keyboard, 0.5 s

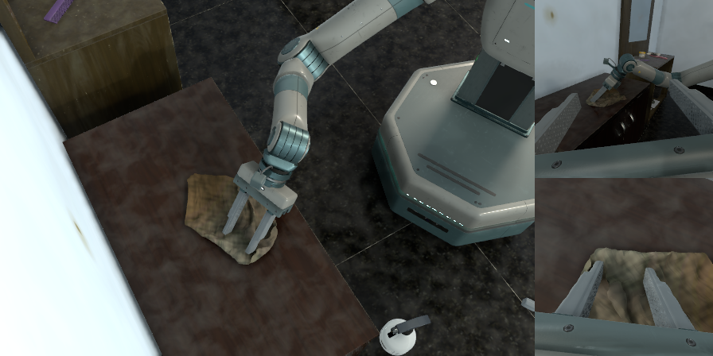R -46 1133 448, -39 79 -48, -74 4 67, 58. L 473 857 290, -85 7 52, 50 -21 84, 128. Camera 1664, 1 88 47, 100 -1 0

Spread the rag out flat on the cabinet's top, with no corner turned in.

R> d12 r1 s11 z27
